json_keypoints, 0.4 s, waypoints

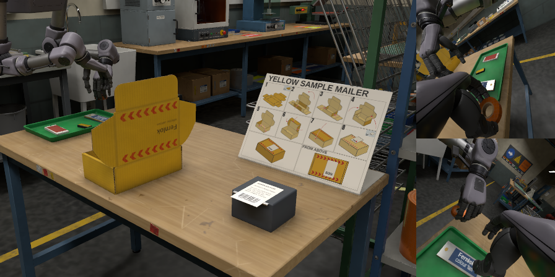R 287 -53 942, 1 2 -100, 43 90 2, 53, tips 15 13 124, 24 81 125, 5 81 125, -14 82 122, -35 82 110. L 231 82 876, 0 -3 -100, -18 98 -3, 46, tips 15 -13 124, 23 -74 125, 5 -74 126, -12 -66 121, -32 -67 110. Base. Camera 1140 -1648 1342, -22 92 -33, 97 23 0
{"right": {"points": [285.2, -55.5, 1061.7, 271.2, -86.3, 940.9, 302.5, -20.0, 942.6], "thumb": [15.2, 12.7, 123.9], "index": [23.6, 81.0, 125.2], "middle": [5.0, 81.2, 125.3], "ring": [-13.9, 81.5, 122.0], "little": [-35.4, 82.1, 109.6]}, "left": {"points": [231.0, 85.0, 996.2, 225.3, 114.2, 875.3, 237.5, 49.0, 877.2], "thumb": [14.8, -12.8, 124.3], "index": [22.9, -74.1, 125.3], "middle": [5.0, -74.0, 125.7], "ring": [-12.4, -65.7, 121.5], "little": [-32.2, -66.9, 109.7]}, "base": [0.0, 0.0, 0.000]}

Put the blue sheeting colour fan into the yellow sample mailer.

{"right": {"points": [286.8, -57.4, 971.2, 272.0, -87.9, 850.3, 303.8, -21.6, 852.1], "thumb": [15.3, 12.5, 123.9], "index": [23.6, 81.1, 125.2], "ring": [-14.0, 81.7, 122.0], "little": [-35.1, 81.6, 109.6]}, "left": {"points": [237.4, 84.8, 1001.7, 233.1, 109.2, 881.4, 241.4, 57.7, 882.0], "thumb": [16.7, -35.7, 120.5], "index": [21.9, -61.5, 122.9], "middle": [5.0, -64.5, 123.3], "ring": [-12.8, -65.6, 121.5], "little": [-31.8, -66.8, 109.7]}, "base": [0.1, 0.3, 0.000]}
